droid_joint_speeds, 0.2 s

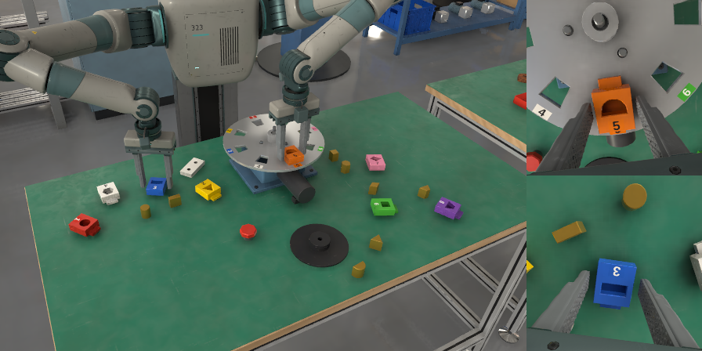R joints 107 51 -124 134 -97 68 -79, 437 -257 851, -1 0 -100, -34 -94 0, 67. L joints 122 25 -126 115 -70 61 86, 527 119 949, -1 1 -100, -17 98 1, 59. Torso joints 659. Base. Camera 1550 -297 1717, -75 25 -61, 29 96 2

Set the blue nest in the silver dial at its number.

[-0.04, -0.02, -0.01, -0.02, -0.03, -0.02, 0.01, 0.48, 0.13, 0.11, 0.08, -0.11, 0.19, 0.20, -0.56, 0.54, 0.000, 0.000, 0.000, 0.00]
